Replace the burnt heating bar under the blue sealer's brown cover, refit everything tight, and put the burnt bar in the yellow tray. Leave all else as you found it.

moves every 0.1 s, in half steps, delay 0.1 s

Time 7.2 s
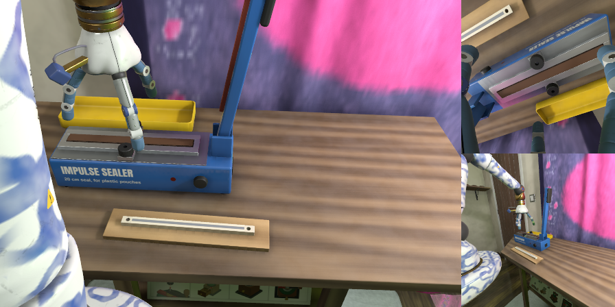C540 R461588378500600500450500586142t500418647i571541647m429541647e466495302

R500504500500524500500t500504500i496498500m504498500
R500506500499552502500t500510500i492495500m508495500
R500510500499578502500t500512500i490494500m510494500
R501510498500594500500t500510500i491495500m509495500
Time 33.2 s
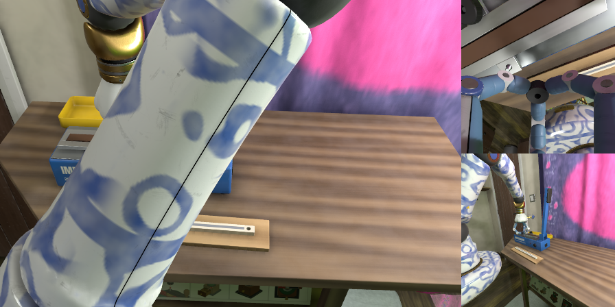C540 R468602368500600499557499417020t500482632i516508631m485509631e514513307

R528516473497466501500e609652521
R528516473498466499500e593688535
R527516472498466499500e566732554
R525516473498470499500
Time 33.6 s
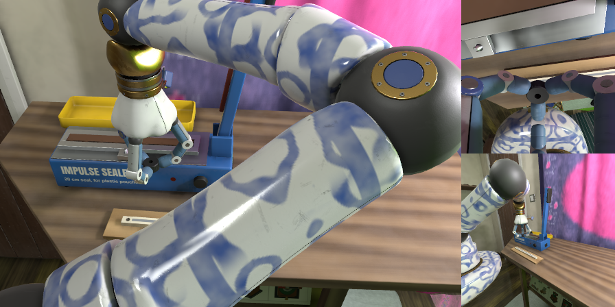C540 R476604361499600500577501437020t500482632i516508631m485509631e541557313

R518514483499482497500
R505510491498492496500
Re487534525
R497504501t500504499i496497498m504497498
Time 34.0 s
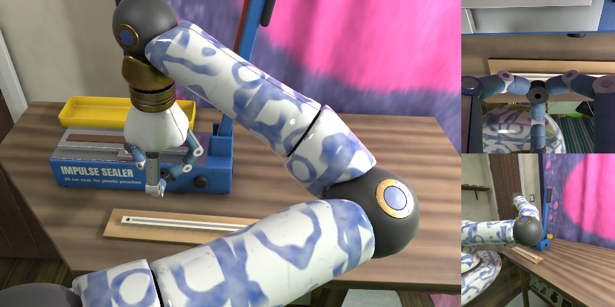C540 R479606358500600500584500445020t500482632i516508631m485509631e541578318

Rt500504498
hold
hold
R500504488500526500500
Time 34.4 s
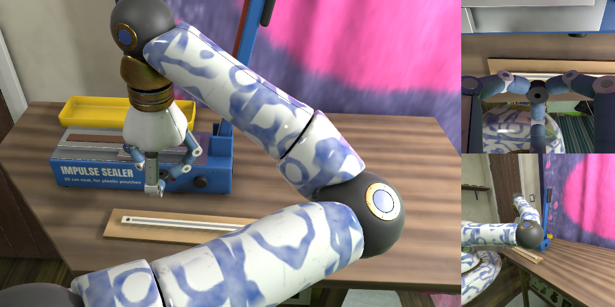C540 R479606358500600500584500446020t500481632i516508631m485508632e540579319

R501508475500556500500e522410448
R507510465500584500500i495496497m505497497e530354408
R515512460500602500500t500505497i495495496m506497496e519366404
R526512464502612501500t500506497i494495496m507496496
